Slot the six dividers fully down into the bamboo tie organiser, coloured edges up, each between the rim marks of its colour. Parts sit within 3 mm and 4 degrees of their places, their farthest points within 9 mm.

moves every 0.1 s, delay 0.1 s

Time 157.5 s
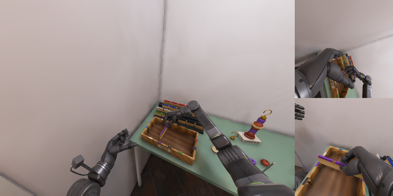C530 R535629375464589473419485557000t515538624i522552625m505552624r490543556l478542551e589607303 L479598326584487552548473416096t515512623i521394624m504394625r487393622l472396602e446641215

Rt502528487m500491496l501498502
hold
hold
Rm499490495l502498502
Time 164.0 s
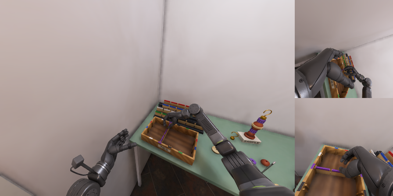C530 R537629378460590484432482571017t515531624i523563625m505562625r490542559l479539556e593609298 L479598326584487552548473416096t515512623i521394624m504394625r487393622l472396602e446641215

R524485531505526502500r500499505
R525489532505526502500l501500502
R525489533505526501500
R525490532506526501500r500500501
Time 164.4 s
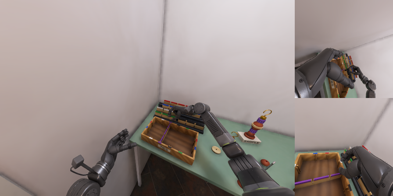C530 R547622391456589507464475590020t515529624i524564626m506564625r490540565l479539559e597609295 L479598326584487552548473416096t515512623i521394624m504394625r487393622l472396602e446641215

R525490533506527501500
R524490533505527501500
R523489533505526501500
R524490533505526501500
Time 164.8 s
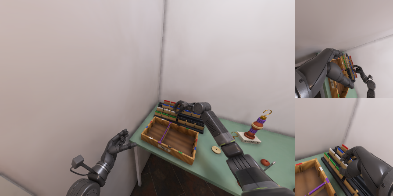C530 R558618406461587530500468595020t515529624i524564626m506564625r490540566l479539560e594609296 L479598326584487552548473416096t515512623i521394624m504394625r487393622l472396602e446641215

R524491533505527501500
R523494533505526501500
R521497532505525501500
R518500528504522500500
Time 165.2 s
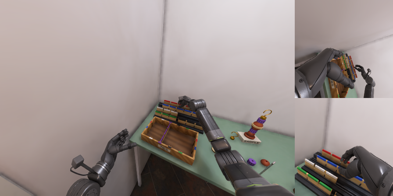C530 R570614420474583549536461585020t515529624i524564626m506564625r490540566l479539560e585611303 L479598326584487552548473416096t515512623i521394624m504394625r487393622l472396602e446641215

R515504523503518500500
R511506516502513500500
R507507511502508500500
R503504506501504500500
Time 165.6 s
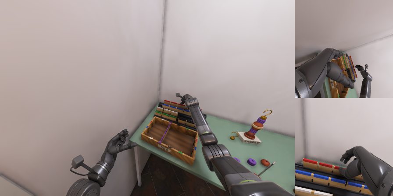C530 R578615430487581558557458571020t515529624i524564626m506564625r490540566l479539560e574609309 L479598326584487552548473416096t515512623i521394624m504394625r487393622l472396602e446641214

hold
hold
hold
hold
hold
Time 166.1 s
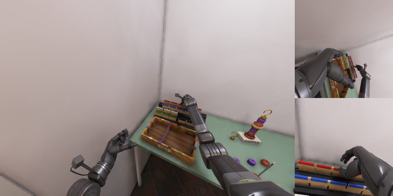C530 R579617432489580559559458568020t515529624i524564626m506564625r490540566l479539560e572609310 L479598326584487552548473416096t515512623i521394624m504394625r487393622l472396602e446641215

hold
hold
R499498498
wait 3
R501505501
R502512502
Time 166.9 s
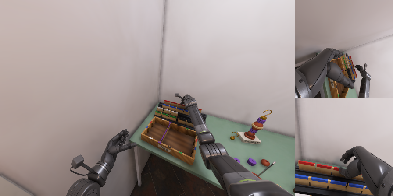C530 R579617432489580559559458568020t515529624i524564626m506564625r490540566l479539560e572609310 L479598326584487552548473416096t515512623i521394624m504394625r487393622l472396602e446641215

R500517501
R499517500
R499513499
R500508498
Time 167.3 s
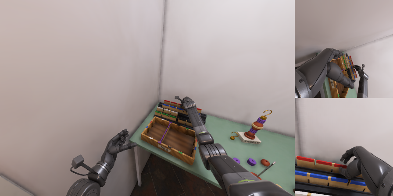C530 R579623433489580559559458568020t515529624i524564626m506564625r490540566l479539560e571610310 L479598326584487552548473416096t515512623i521394624m504394625r487393622l472396602e446641214

R499503499
R499500499
hold
hold
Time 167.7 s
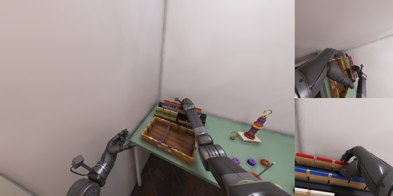C530 R579626433489580559559458568020t515529624i524564626m506564625r490540566l479539560e571611309 L479598326584487552548473416096t515512623i521394624m504394625r487393622l472396602e446641215

Rt500502500i500497500m500498500
Rt500504500i500494500m500496500
R499499499
Rt500503500i500494499m500496500
Rt500503500i500494499m500496500
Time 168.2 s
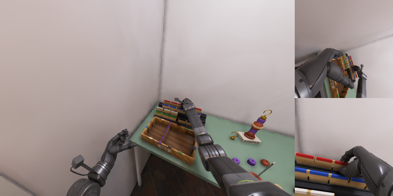C530 R579626433489580559559458568012t515533624i524559626m506561625r490540566l479539560e571611309 L479598326584487552548473416096t515512623i521394624m504394625r487393622l472396602e446641215

Rt500503500i500495500m500496500
Rt500503500i500496500m500495500
Rt500503500i500496500m500495500
Rt500499500i500499500m500495500
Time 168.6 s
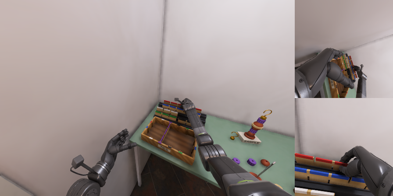C530 R579626433489580559559458568004t515535624i524554625m506555625r490540566l479539560e571611309 L479598326584487552548473416096t515512623i521394624m504394625r487393622l472396602e446641215

Rt500504499i499498499m500498499
Rt502516494i498493497m500494496r500500498l500501498
Rt503526489i497488494m499490493r500500497l501500497
Rt503528487i497487494m499488493l501500497
Rr500500497l501500497
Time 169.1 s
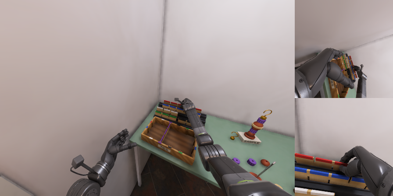C530 R579626433489580559559458569000t515537623i524552625m506553625r490540564l479539558e571611309 L479598326584487552548473416096t515512623i521394624m504394625r487393622l472396602e446641214

Rr500500497
R500499500t503526488l500500498
Rr500501497l500500498
hold
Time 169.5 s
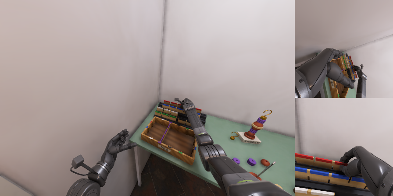C530 R579626433489580559559458569000t515538623i525552625m507553624r490540561l479539555e571611309 L479598326584487552548473416096t515512623i521394624m504394625r487393622l472396602e446641215

R499498499i495487494r500501497l500501498
R499490499
R499480498
R496470493500500500500t504526488m498488493r500501499l500501499
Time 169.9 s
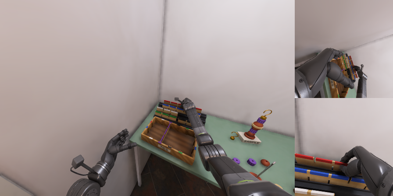C530 R579624433489580559559458569000t515538623i522552625m507553625r490541557l478540553e571611309 L479598326584487552548473416096t515512623i521394624m504394625r487393622l472396602e446641214

R491469484498500500500
R482482469496499502500
R474499456495498503500m498489494r499501499l500501499
R471511449493497504500
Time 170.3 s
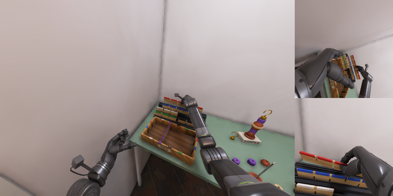C530 R574615423487582556560461570000t515538623i522552625m507552624r490542557l478541552e573612307 L479598326584487552548473416096t515512623i521394624m504394625r487393622l472396602e446641214

R471513449493497504500
R471514450493497504500e502522471
R471514450493497504500e501520471
R471514450493497504500e499518472
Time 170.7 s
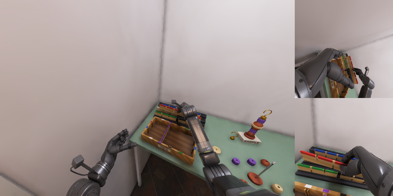C530 R562621402480586547559472576000t515538623i522552625m506552624r489542556l478542551e573624295 L479598326584487552548473416096t515512623i521394624m504394625r487393622l472396602e446641215

R473514453493498504500e497516473
R476513459493498503500
R480512466494498502500
R484510475496498502500
